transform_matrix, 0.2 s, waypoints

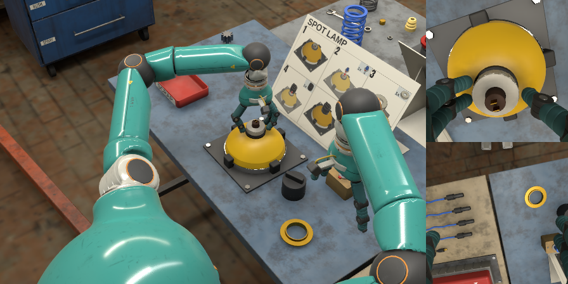R 439 -21 320, 0 0 -100, 0 100 0, 126, tips 0 -75 146, 12 74 147, -12 74 147. L 495 424 116, 1 -1 -100, -98 20 -1, 55, tips 0 37 145, 12 -35 146, -12 -36 147. Base. Camera -66 -562 1193, 28 65 -71, 90 -43 -3
right matrix: -1.000 0.002 0.000 0.439 0.002 1.000 0.001 -0.021 0.000 0.001 -1.000 0.320; gripper: 0.126; thumb: 0.000 -0.075 0.146; index: 0.012 0.074 0.147; middle: -0.012 0.074 0.147
left matrix: -0.201 -0.980 0.009 0.495 -0.980 0.201 -0.009 0.424 0.007 -0.011 -1.000 0.116; gripper: 0.055; thumb: 0.000 0.037 0.145; index: 0.012 -0.035 0.146; middle: -0.012 -0.036 0.147
base: 0.000 0.000 0.000

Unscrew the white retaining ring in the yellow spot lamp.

left matrix: -0.212 -0.977 0.008 0.495 -0.977 0.212 -0.010 0.424 0.008 -0.010 -1.000 0.116; gripper: 0.056
